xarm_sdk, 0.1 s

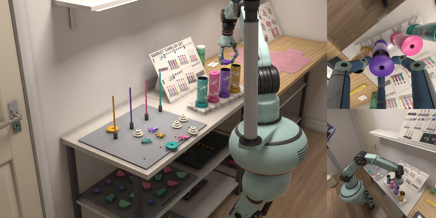R 397 -438 235, -1 1 -100, 90 44 0, 51, tips 0 -33 146, 29 17 146, -29 16 146. Base. Camera -680 1596 1057, 53 -72 -44, -80 -59 0
arm.set_servo_cartesian([397.4, -437.6, 234.5, 179.9, -0.9, 116.1])
arm.set_gripper_position(305)
arm.move_thumb(0.0, -33.2, 145.9)
arm.move_index(29.3, 17.4, 146.1)
arm.move_middle(-28.8, 16.4, 146.2)
base.move(0.0, 0.0, 0.0)

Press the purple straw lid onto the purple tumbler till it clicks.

arm.set_servo_cartesian([397.8, -439.8, 229.5, 179.8, -0.4, 115.6])
arm.set_gripper_position(215)
arm.move_thumb(0.0, -8.9, 136.0)
arm.move_index(-2.2, 0.7, 130.1)
arm.move_middle(2.2, -1.4, 129.7)
base.move(0.1, 0.1, 0.0)
